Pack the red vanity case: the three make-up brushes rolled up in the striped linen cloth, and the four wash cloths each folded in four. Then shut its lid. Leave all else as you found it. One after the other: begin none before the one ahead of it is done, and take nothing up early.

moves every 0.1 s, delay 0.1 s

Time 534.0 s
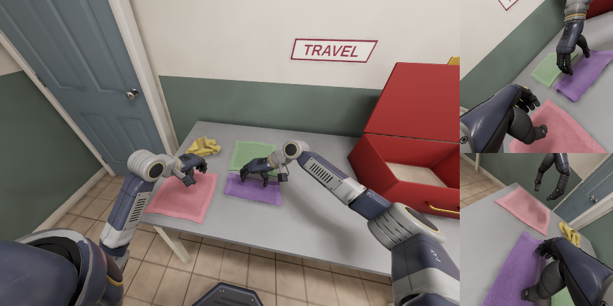C543 R530643349499600501404499528080t515499625i521594625m504594625r487595622l473595607e600596281 L472622342509599514449517415040t515481624i521426625m504426625r487425621l472423609e422630267 E512543

R500514499500497500500 L495499492500501500500
R500507499 L498500496500501500500
hold
hold
hold
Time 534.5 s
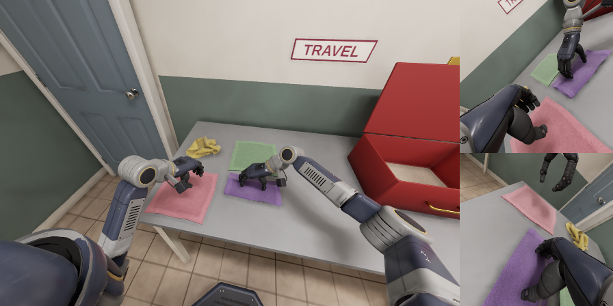C543 R530648349499600500403499525080t515499625i521594625m504594625r487595622l473595607e599598281 L470622339509599515448517416040t515481624i521426625m504426625r487425621l472423609e422631265 E512543

hold
hold
R501499499
hold
hold
R500499499
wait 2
R500500499
R500501499
R500502499
hold
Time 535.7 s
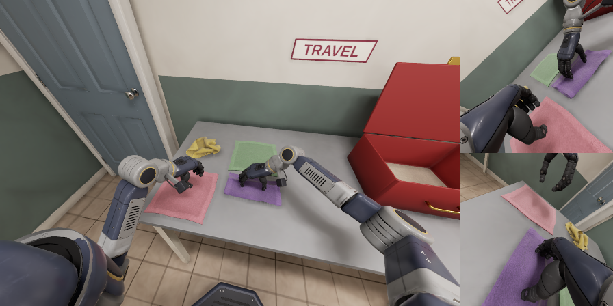C543 R530648349499600500403499525080t515499625i521594625m504594625r487595622l473595607e599598281 L470622340509599515448517416040t515481624i521426625m504426625r487425621l472423609e422631265 E512543

R500501499
R500501499t500502500i500498500m500499500r500494500l500496502
R500501499t500507501i500496501m500498500
Rt500511501i500494501m500496500
Rt500508500r500497500l500498501
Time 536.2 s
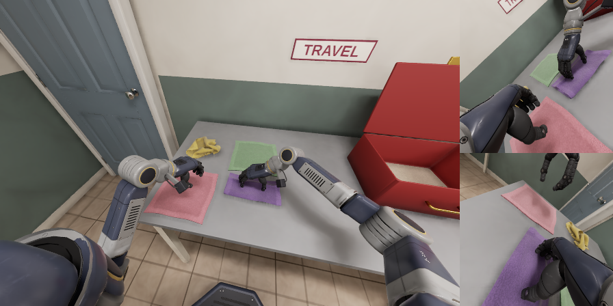C543 R530649349499600500403499525075t515502625i521592626m504593625r487590622l473591608e599599281 L470622340509599515448517416040t515481624i521426625m504426625r487425621l472423609e422631265 E512543

Rt500503500i500498500m500499500
Rt500499499m500499500r500497500l500498501
Rt500501500i500498500m500497500r500497500l500497500
R501501499t501514499i500492499m500494499
R501502499t501528496i500484499m500490499r500497500l500498500
